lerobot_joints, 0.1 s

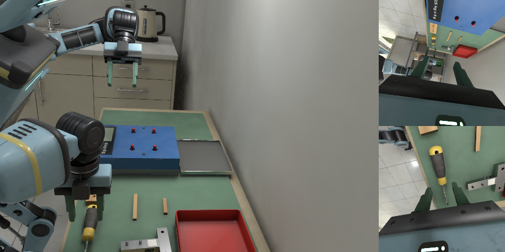R joints 111 82 -79 135 -90 92 -37, 358 -348 884, 1 1 -100, 100 1 1, 49. L joints 133 38 -78 116 -66 58 -10, 419 -6 1083, 0 -71 -71, 100 -1 1, 60. Torso joints 356. Base. Camera 463 -920 1393, 17 89 -43, 99 -14 9
{"right_j1.pos": 111.3, "right_j2.pos": 81.9, "right_j3.pos": -78.8, "right_j4.pos": 135.4, "right_j5.pos": -89.7, "right_j6.pos": 91.7, "right_j7.pos": -37.1, "right_grip.pos": 44, "left_j1.pos": 132.6, "left_j2.pos": 37.5, "left_j3.pos": -77.6, "left_j4.pos": 116.2, "left_j5.pos": -65.8, "left_j6.pos": 58.5, "left_j7.pos": -10.0, "left_grip.pos": 55, "t1.pos": 355.7, "forward.pos": 0.0, "left.pos": 0.0, "turn_left.pos": 0.0}

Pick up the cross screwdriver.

{"right_j1.pos": 111.0, "right_j2.pos": 81.9, "right_j3.pos": -78.9, "right_j4.pos": 135.1, "right_j5.pos": -89.9, "right_j6.pos": 91.6, "right_j7.pos": -37.3, "right_grip.pos": 44, "left_j1.pos": 132.6, "left_j2.pos": 37.5, "left_j3.pos": -77.6, "left_j4.pos": 116.1, "left_j5.pos": -65.8, "left_j6.pos": 58.5, "left_j7.pos": -10.1, "left_grip.pos": 55, "t1.pos": 355.8, "forward.pos": -0.2, "left.pos": 0.1, "turn_left.pos": 0.0}
